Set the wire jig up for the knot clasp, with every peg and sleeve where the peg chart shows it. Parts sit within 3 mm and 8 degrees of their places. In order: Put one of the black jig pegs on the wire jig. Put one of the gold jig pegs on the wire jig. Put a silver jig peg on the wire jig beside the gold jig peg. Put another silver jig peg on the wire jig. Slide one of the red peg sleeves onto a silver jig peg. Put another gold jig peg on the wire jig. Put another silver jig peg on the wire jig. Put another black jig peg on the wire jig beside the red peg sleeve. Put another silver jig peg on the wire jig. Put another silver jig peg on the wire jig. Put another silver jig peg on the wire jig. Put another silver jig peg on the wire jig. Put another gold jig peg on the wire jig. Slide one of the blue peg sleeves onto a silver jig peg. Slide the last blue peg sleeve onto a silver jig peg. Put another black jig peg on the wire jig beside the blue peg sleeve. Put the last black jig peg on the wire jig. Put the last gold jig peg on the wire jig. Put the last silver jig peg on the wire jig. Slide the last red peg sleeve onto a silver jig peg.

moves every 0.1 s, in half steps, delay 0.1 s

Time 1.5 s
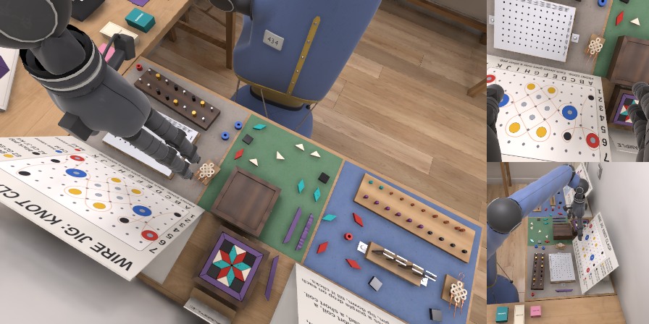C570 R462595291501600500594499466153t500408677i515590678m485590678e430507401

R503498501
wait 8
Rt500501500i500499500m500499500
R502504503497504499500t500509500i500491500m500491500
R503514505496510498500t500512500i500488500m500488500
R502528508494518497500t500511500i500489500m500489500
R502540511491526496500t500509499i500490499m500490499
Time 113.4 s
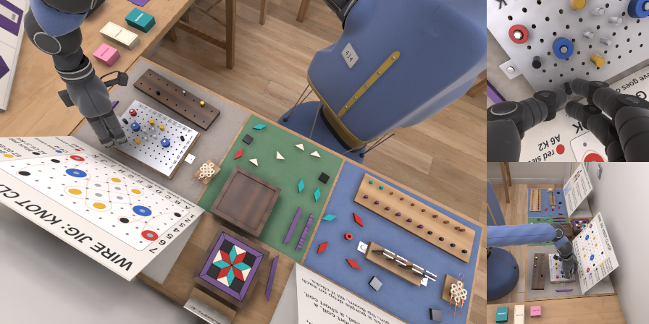C570 R424645318499596474554479419000t500488677i515513680m485508677e469547443

R504476501t500495499i500504499m500505500
R512466513500498500500t500495500m500505501
R521464531500496500500t500497500m500505501
R534474559500492500500e515484559
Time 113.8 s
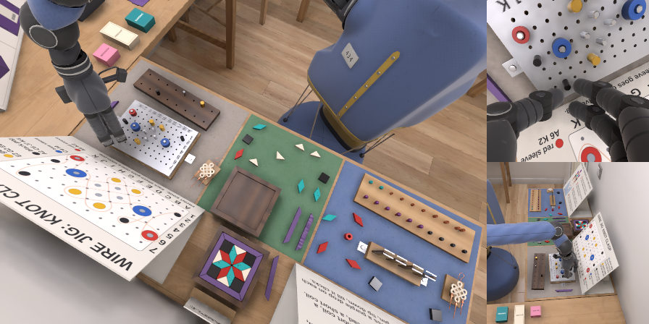C570 R425641319499596474554478419009t500483676i515516679m485513677e470545445

R547486583502490501500
R553492595500488500500
R555496596500486500500
R554502593501486498500i500499499e500532600
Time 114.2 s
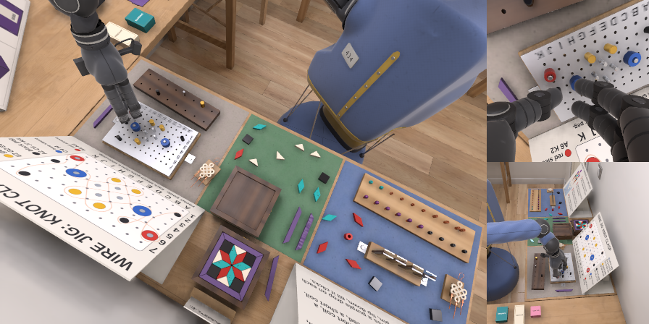C570 R433637336500596473560479423013t500482676i515517679m485516678e474543463

R550506586503488499500e498538589
R535514561503492499500e499528561
R524518534503494499500m500501500
R512514513
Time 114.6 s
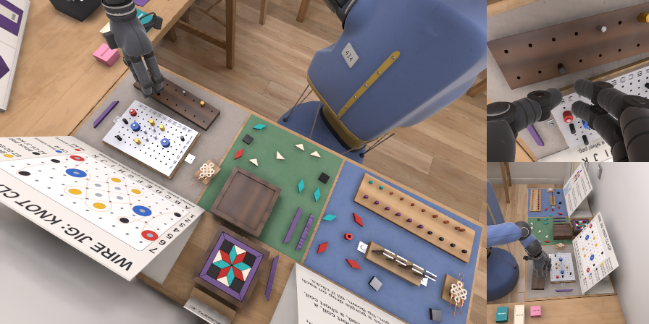C570 R443640354502596473567479428012t500482676i515516678m485516678e475549483

hold
hold
hold
hold
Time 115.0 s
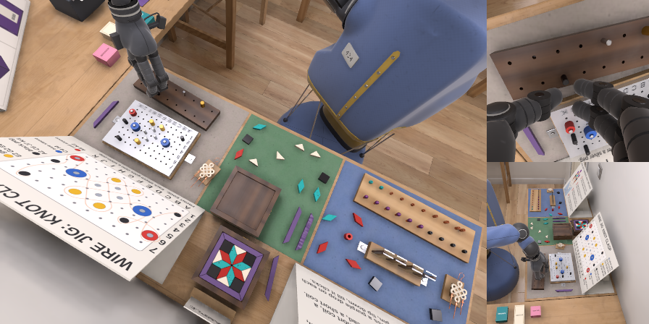C570 R444641355502597474567479429012t500482676i515516678m485517678e475549483

R504512501
R504526501
R502526501
R503514499
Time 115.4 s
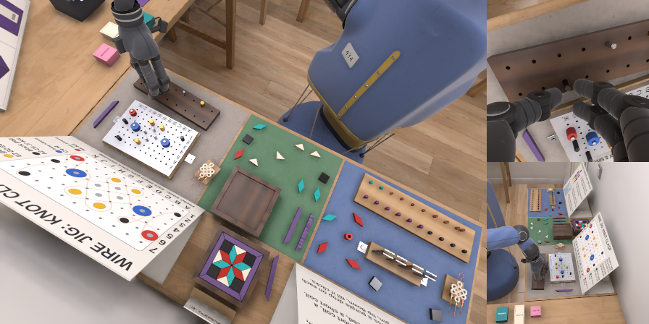C570 R444645356503597474567479429013t500482676i515516678m485517678e474551484

R503506499
hold
hold
Rt500503500i500497500m500497500
Rt500504500i500496500m500496500
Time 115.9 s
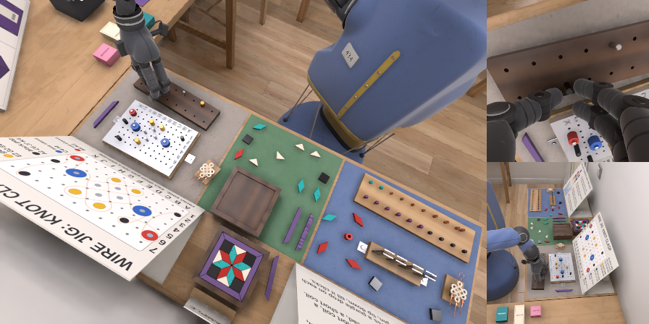C570 R444646356503597474567479429012t500482676i515516678m485517678e473552483

hold
Rt500504500i500496500m500496500
Ri500496500m500496500
Rt500499500i500501500m500496500
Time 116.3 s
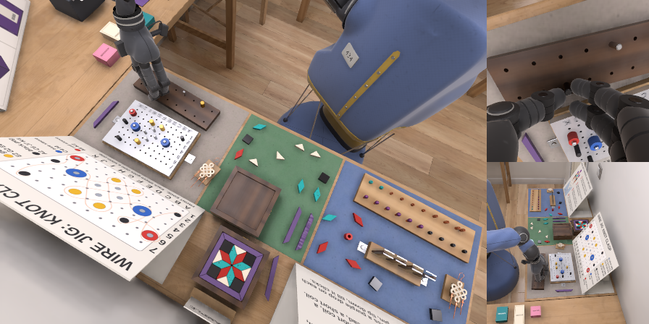C570 R444647356503597474567479429004t500486676i515513678m485512678e473552483

Rm500496500
Rt500501500i500498500m500500499
Rt500504499i500495499m500499499
hold
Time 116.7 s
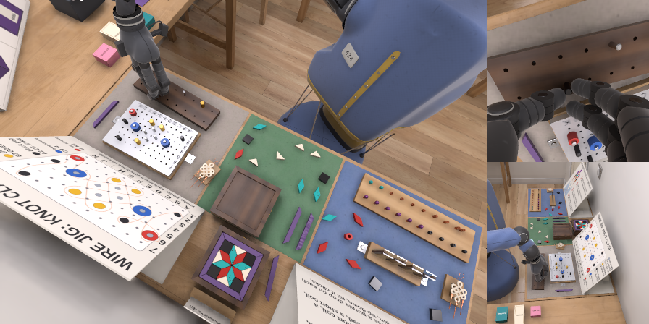C570 R444647356503597474567479429003t500486676i515513678m485509677e473552483

R503494499
R503484499
R503470499
R504460489500496500500e510482489
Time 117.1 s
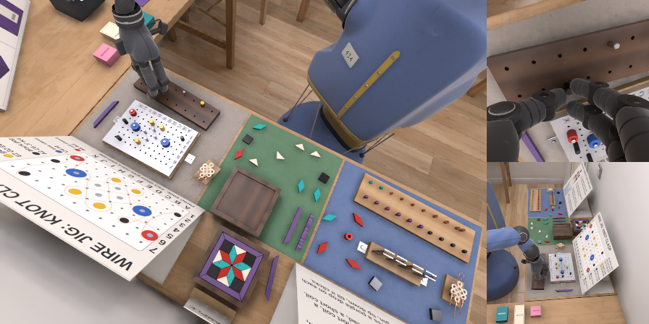C570 R444645355503597474567479429000t500487676i515512678m485509677e473552484

R506456472500490500500e509474474
R511462440500486500500e499474442
R513474409500482500500e489478413
R517490393502480501500e486484397
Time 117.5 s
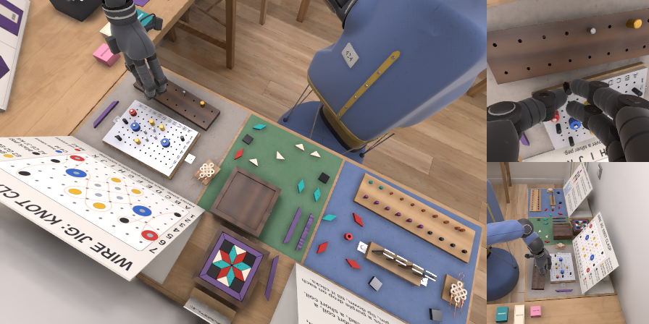C570 R446637346505597474573479435000t500487676i515512678m485509677e475546477

R518496390500480500500e486488395
R517498392498480499500e490494397
R517498392497478501500e492496397
R516508402499480502500e491504406
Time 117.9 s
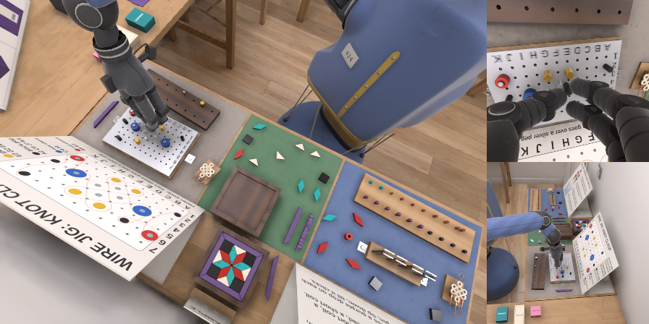C570 R449636323509597476582479446000t500487676i515512678m485509677e473542454

R513516416499484502500e491510418
R508526448497490501500e490518452
R504524478497494501500e489518483
R503514499e490514499
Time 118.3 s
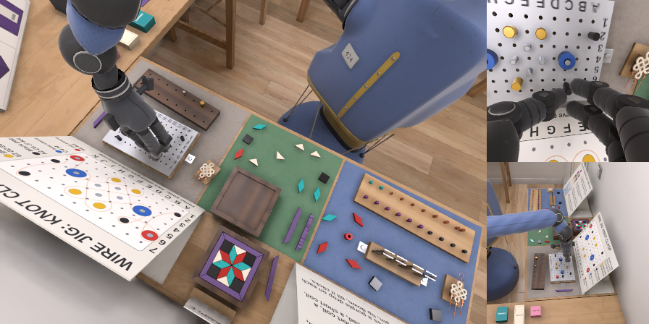C570 R451641308511597477587480456000t500487676i515512678m485509677e472543436

R502504501e493508502
hold
hold
hold
R504498501
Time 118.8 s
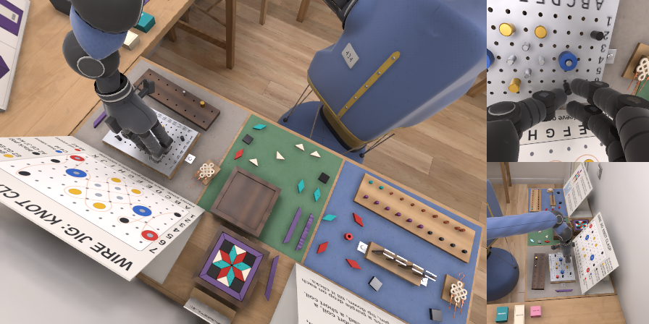C570 R451642308511597477588479456000t500487676i515512678m485509677e471544436

R504500501
R503502499
R503502499
R503502499
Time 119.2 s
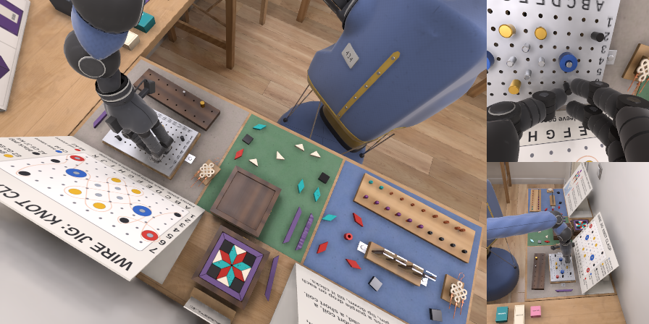C570 R451643308511597477588479456000t500487676i515512678m485509677e471544436

hold
hold
hold
R502500501t500501499i500498499
R502504501t500499500i500499500
